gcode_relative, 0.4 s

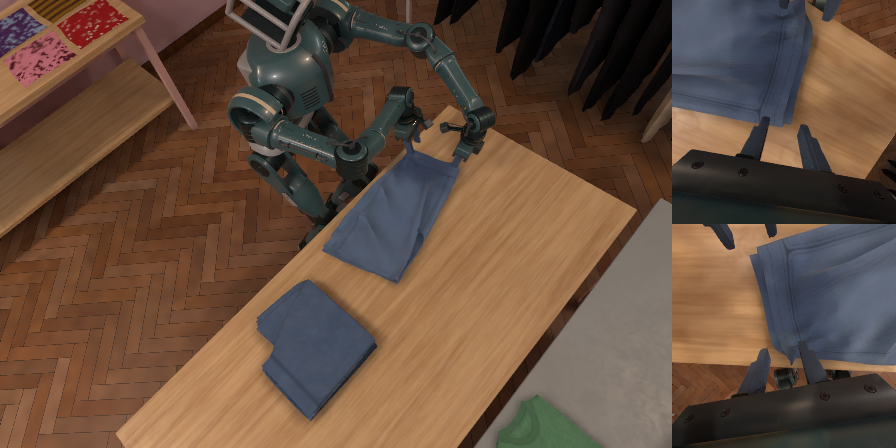R 411 61 876, 22 0 -98, -1 -100 0, 40. L 561 67 874, -22 0 -97, 1 100 -1, 40. Base. Camera 790 -848 2135, -33 37 -87, 87 47 -12

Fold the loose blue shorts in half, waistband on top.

T1 G91 G1 X1.6 Y3.8 Z-1.6 A-0.2 B0.1 C1.4 S40.0
T2 G91 G1 X-0.1 Y-0.1 Z-0.5 A0.0 B-0.1 C0.4 S39.9
